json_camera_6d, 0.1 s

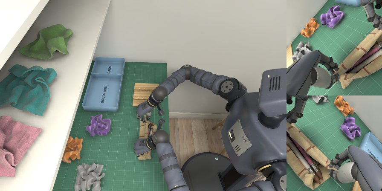R 15 140 1177, 14 60 79, -98 22 1, 0, tips 15 40 124, 24 54 126, 6 54 125, -10 40 64, -22 39 58. L 6 288 1056, 14 65 75, 96 10 -27, 0, tips 15 -41 123, 24 -55 124, 6 -56 125, -10 -41 61, -21 -40 55. Base. Camera 1840, 0 -63 -78
{"right": {"position": [0.015, 0.140, 1.177], "rotation": [0.163, 0.768, -0.619, -0.976, 0.216, 0.011], "gripper": 0.000, "thumb": [0.015, 0.040, 0.124], "index": [0.024, 0.054, 0.126], "middle": [0.006, 0.054, 0.125], "ring": [-0.010, 0.040, 0.064], "little": [-0.022, 0.039, 0.058]}, "left": {"position": [0.006, 0.288, 1.056], "rotation": [0.251, -0.752, 0.610, 0.959, 0.104, -0.265], "gripper": 0.000, "thumb": [0.015, -0.041, 0.123], "index": [0.024, -0.055, 0.124], "middle": [0.006, -0.056, 0.125], "ring": [-0.010, -0.041, 0.061], "little": [-0.021, -0.040, 0.055]}, "base": [0.000, 0.000, 0.000]}

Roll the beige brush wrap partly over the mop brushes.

{"right": {"position": [0.029, 0.141, 1.177], "rotation": [0.163, 0.764, -0.624, -0.971, 0.238, 0.037], "gripper": 0.000, "thumb": [0.015, 0.041, 0.124], "index": [0.024, 0.053, 0.125], "middle": [0.006, 0.054, 0.125], "ring": [-0.010, 0.040, 0.064], "little": [-0.021, 0.039, 0.059]}, "left": {"position": [0.020, 0.290, 1.057], "rotation": [0.251, -0.751, 0.610, 0.954, 0.083, -0.289], "gripper": 0.000, "thumb": [0.015, -0.041, 0.123], "index": [0.024, -0.056, 0.125], "middle": [0.006, -0.057, 0.124], "ring": [-0.010, -0.041, 0.061], "little": [-0.021, -0.040, 0.055]}, "base": [0.000, 0.000, 0.000]}
